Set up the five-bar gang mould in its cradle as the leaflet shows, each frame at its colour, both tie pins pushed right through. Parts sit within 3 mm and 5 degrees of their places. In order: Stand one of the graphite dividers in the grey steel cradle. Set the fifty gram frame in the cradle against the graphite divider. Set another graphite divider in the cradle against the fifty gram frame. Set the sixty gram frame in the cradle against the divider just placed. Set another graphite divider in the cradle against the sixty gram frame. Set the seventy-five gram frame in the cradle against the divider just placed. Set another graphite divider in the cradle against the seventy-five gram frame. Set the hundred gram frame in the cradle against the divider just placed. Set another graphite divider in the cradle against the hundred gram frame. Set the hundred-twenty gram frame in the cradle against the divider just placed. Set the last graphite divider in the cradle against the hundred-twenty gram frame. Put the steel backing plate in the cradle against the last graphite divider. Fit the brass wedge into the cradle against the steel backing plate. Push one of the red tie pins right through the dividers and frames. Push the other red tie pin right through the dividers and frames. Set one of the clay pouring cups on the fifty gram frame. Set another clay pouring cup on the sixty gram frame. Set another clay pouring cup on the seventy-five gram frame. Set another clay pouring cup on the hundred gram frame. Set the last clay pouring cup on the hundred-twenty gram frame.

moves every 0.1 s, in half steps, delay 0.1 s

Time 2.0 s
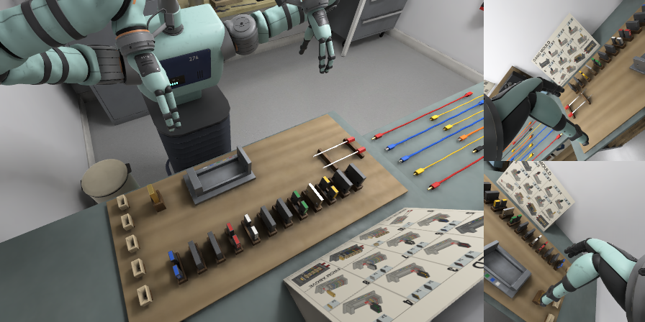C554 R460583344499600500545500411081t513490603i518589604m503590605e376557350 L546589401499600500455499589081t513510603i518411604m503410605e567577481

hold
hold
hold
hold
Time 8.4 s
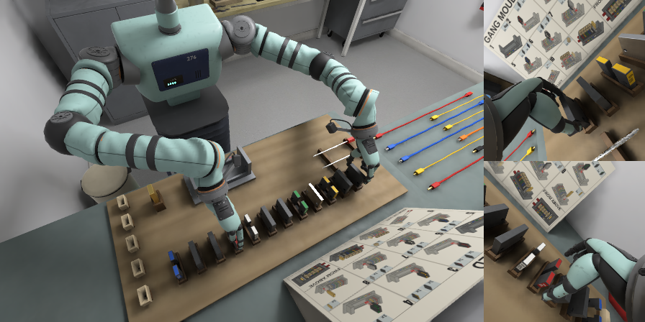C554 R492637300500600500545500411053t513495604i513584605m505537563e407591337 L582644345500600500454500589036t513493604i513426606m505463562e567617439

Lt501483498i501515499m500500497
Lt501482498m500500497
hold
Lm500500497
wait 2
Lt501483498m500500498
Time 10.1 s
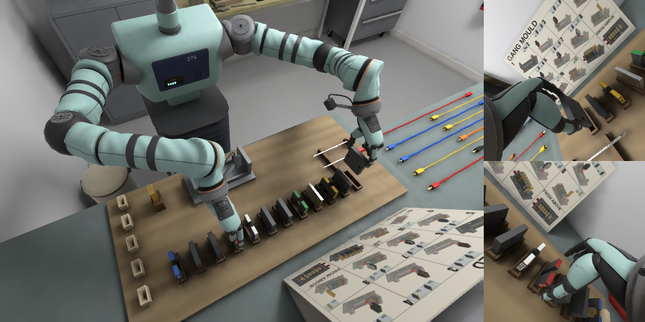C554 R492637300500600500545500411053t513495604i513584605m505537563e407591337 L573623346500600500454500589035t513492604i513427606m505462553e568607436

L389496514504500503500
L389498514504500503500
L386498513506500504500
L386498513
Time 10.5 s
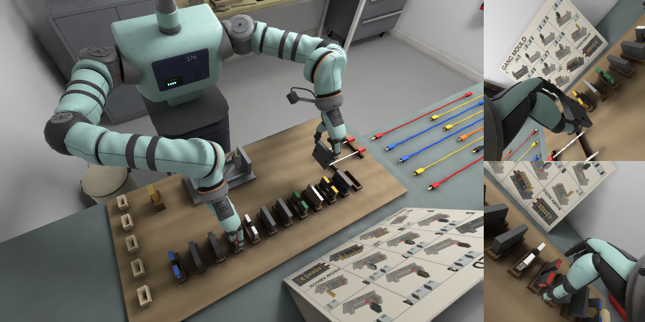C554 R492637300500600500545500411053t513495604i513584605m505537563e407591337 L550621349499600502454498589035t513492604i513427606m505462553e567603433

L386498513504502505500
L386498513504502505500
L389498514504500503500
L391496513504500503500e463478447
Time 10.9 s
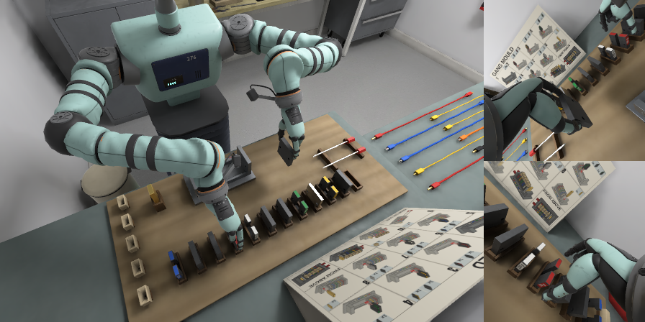C554 R492637300500600500545500411053t513495604i513584605m505537563e407591337 L525621352497600506455494589035t513492604i513427606m505462553e562598425

L393496514506500504500e458478445
L401498512
L425498510504500503500
L450496507504502503500
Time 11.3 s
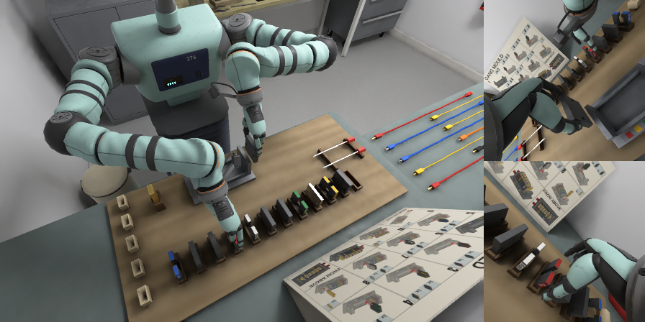C554 R492637300500600500545500411053t513495604i513584605m505537563e407591337 L505622354496600509454490588035t513492604i513427606m505462553e554591414

L476496505
L493496504501500502500
hold
hold
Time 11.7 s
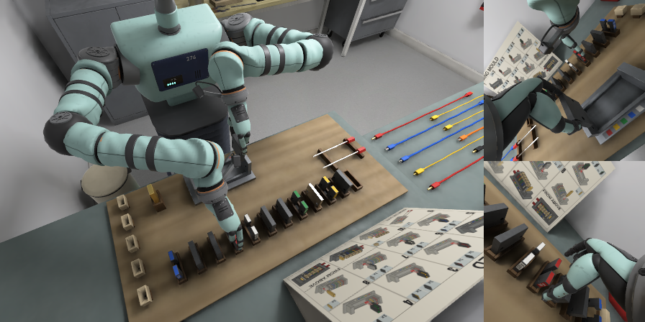C554 R492637300500600500545500411053t513495604i513584605m505537563e407591337 L496622355495599511455488588035t513492604i513427606m505462553e550588410

hold
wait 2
L502498504
hold
L499496503
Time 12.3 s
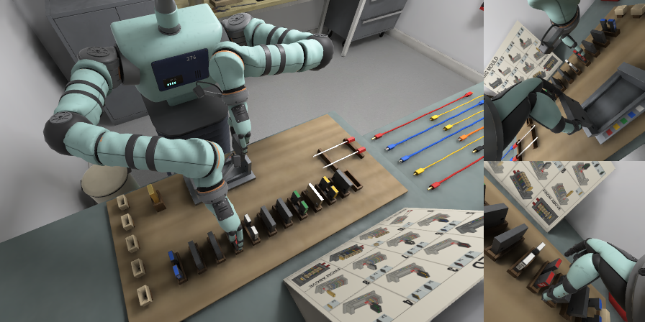C554 R492637300500600500545500411053t513495604i513584605m505537563e407591337 L496622355495599511455488588035t513492604i513427606m505462553e550588411

hold
hold
L499520503499500503500
L498544505
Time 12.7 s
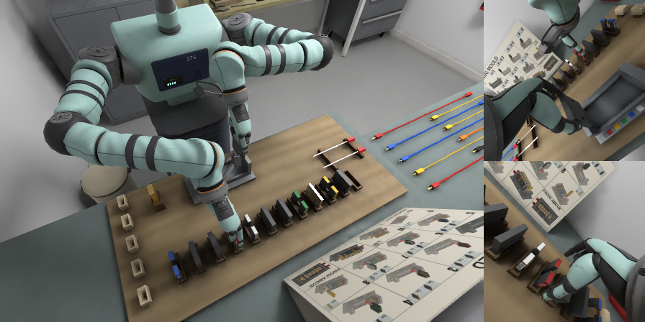C554 R492637300500600500545500411053t513495604i513584605m505537563e407591337 L496622355494599511455488588035t513492604i513427606m505462553e550588411

L500556504498498501500e506554499
L502556504
L503540505
L504518505
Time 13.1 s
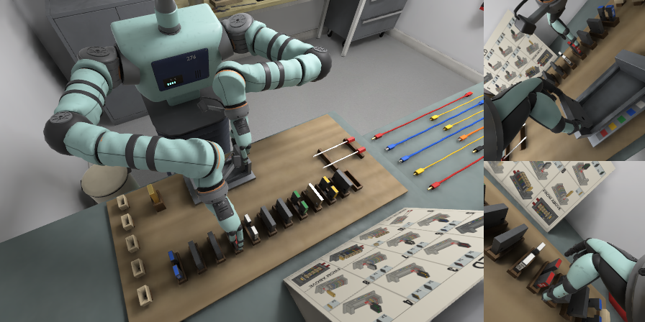C554 R492637300500600500545500411053t513495604i513584605m505537563e407591337 L496635356493599510454488588035t513492604i513427606m505462553e552598411

L504504500
L502502499
L499504503495500498500
L498506505491500495500
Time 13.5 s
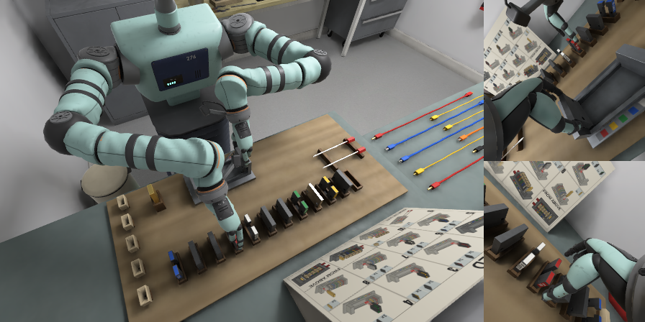C554 R492637300500600500545500411053t513495604i513584605m505537563e407591337 L497637356494599510454489588035t513492604i513427606m505462553e552600412

L495508509488500495500
L494510510486500494500
L495508509490500494500
L496506506494500496500
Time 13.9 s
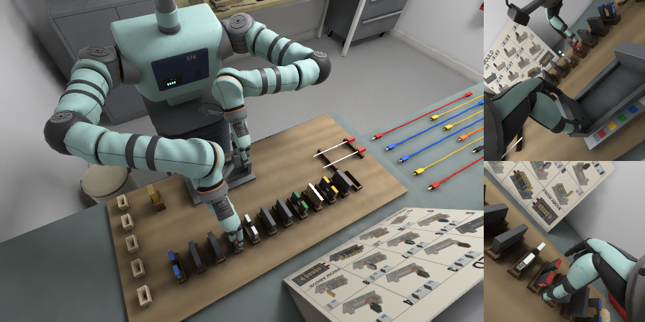C554 R492637300500600500545500411053t513495604i513584605m505537563e408591337 L497639357498600501454498589035t513492604i513427606m505462553e553602412

L497502504
hold
hold
R501512502t500506500i500493500 Lt501492500i500508500
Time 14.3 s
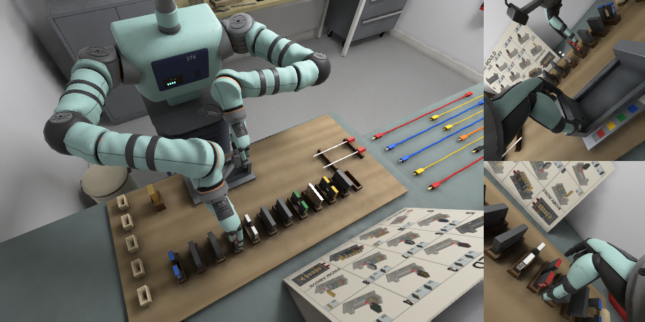C554 R492637300500600500545500411053t513495604i513584605m505537563e407591337 L497640357499600499454500589035t513492604i513427606m505462553e553603412

R504524503499498498500t500512500i500487500 L499496503t500501500i500501500
R504528503t500512500i500487500 Li500499500
R502524504t500511500i500494500 L499494503t500502500i500498500
R500514504t500501500 Lt500502500i500498500
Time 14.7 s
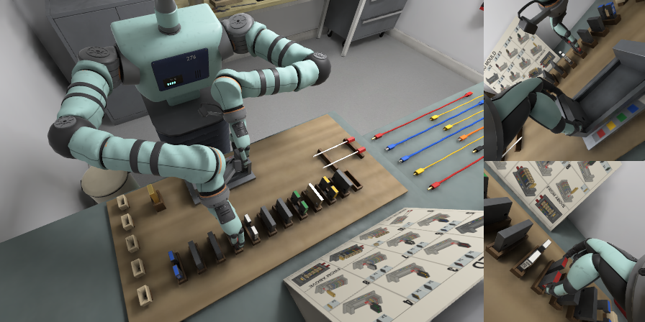C554 R493643300501600500546499411037t513505604i513573605m505537563e408594337 L497640357499600499454500589038t513494604i513425606m505462553e553603412

R499504503t500506500i500492500m500500498 L499490503t500503500i500498500
Rt501512500i501485500m500500497 L498470501t500510500i500492500m500501504
Rt501515500i501483499 L504452498t500510500i500491499m500502506
Rt501517499i501481498m500500497 L525442492i500494500m500502506e511480513
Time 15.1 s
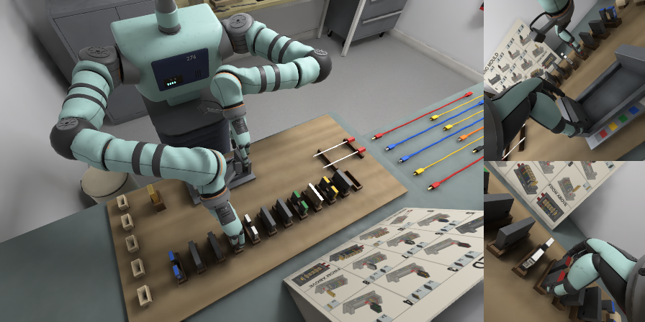C554 R493644300501600500546499411036t513506605i513572605m505537561e408595337 L497636357499600499454500589047t513500605i513419606m505463554e553600412

Ri501482498m500500497 L552442483m500500505e521492525
L579464475m500500504e528514535
Rm500500497 L595490467e529534537
L601502464501500497500m500500502e526542534
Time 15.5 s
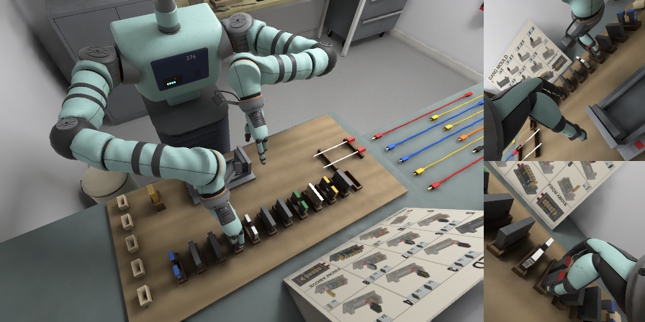C554 R493644300501600500546499411035t513507605i513571605m505537557e408595337 L510627352498600499454500589053t513505604i513416605m505464561e557598417

L601506464
Rm500500498 L599506465
L600506467
L600506467
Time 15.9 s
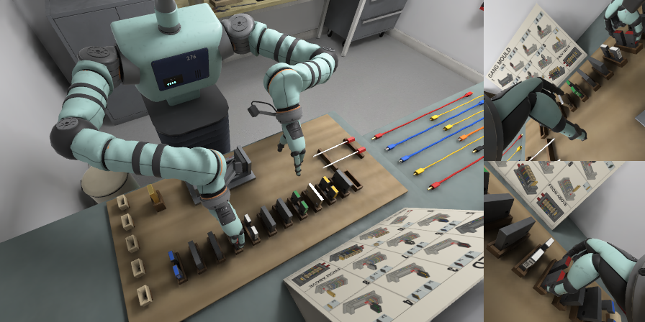C554 R493644300501600500546499411035t513506605i513571605m505537555e408595337 L533629344499600500454499589053t513505604i513416605m505464562e562605424

R499494503m500501498 L599508465499500498500
R499480503 L592516466
R498462501 L582526471
R497438504 L552530483
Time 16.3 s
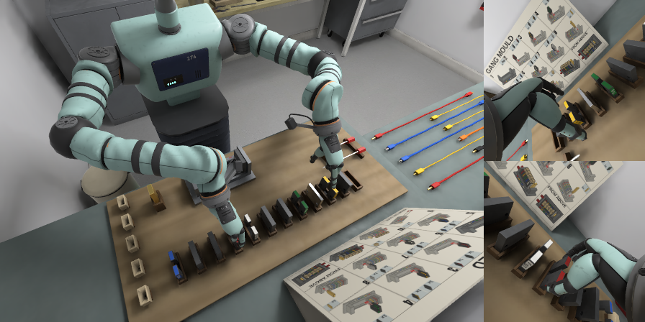C554 R493642300501600500546499411036t513506605i513571605m505538553e408594337 L554632336499600501454499589053t513505604i513416605m505464562e563609426

R497418508 L522530491
R497416530503500501500 L505516497
R499428556505500502500
R498452579506500504500
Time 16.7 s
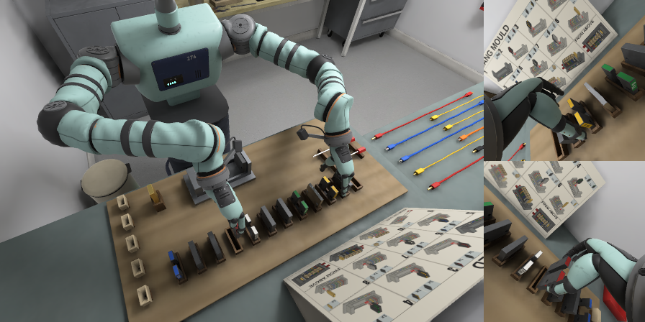C554 R493626305500600501546501411036t513506605i513571605m505538553e408585338 L560638334499600500454500589053t513505604i513416605m505464562e562612426

R499476594e504482505 L498498501
R500490600505500502500 L498498501
R500496600506500504500
R500496600506500504500
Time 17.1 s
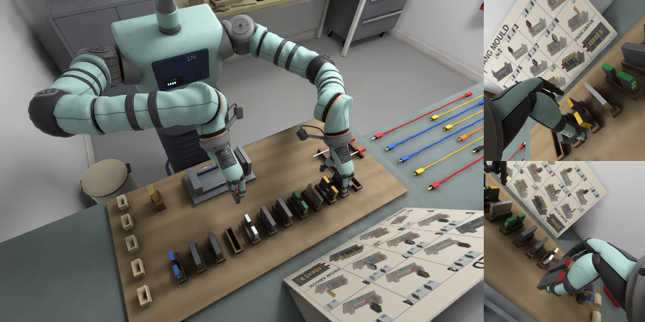C554 R493622325499600504546504411036t513506605i513571605m505538553e407579339 L560638334500600500454500589053t513505604i513416605m505464562e562613426

R501498602506500504500
R501498598506500504500
R500498587506500504500
R498498565505500502500
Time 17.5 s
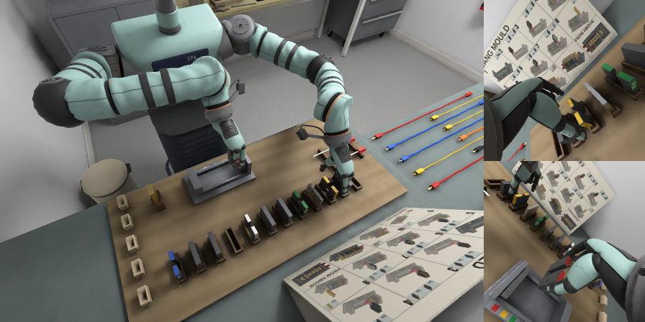C554 R494621346496600508546509412036t513506605i513571605m505538553e411575342 L560638334500600500454500589053t513505604i513416605m505464562e562613426

R499498543505500502500
R498498523
hold
hold
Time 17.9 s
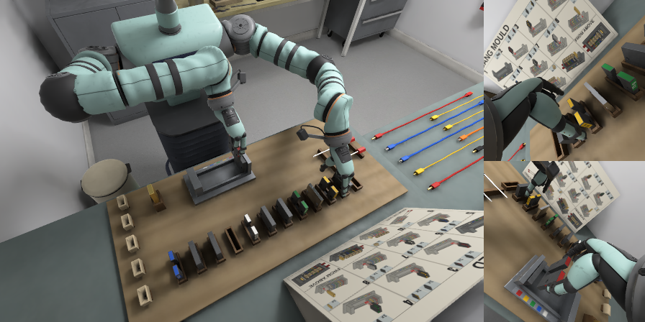C554 R494622354495599510546511412036t513506605i513571605m505538553e415573343 L560638334500600500454500589053t513505604i513416605m505464562e562613426

hold
hold
R499522503e505526493
R501548502500502500500
R502560504
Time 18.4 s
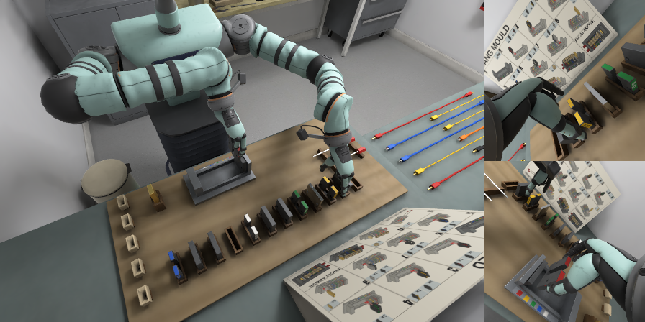C554 R494624354495599510546512412036t513506605i513571605m505538553e415575343 L560638334500600500454500589053t513505604i513416605m505464562e562612426

R502560504
R502540504
R502518504
R503506501
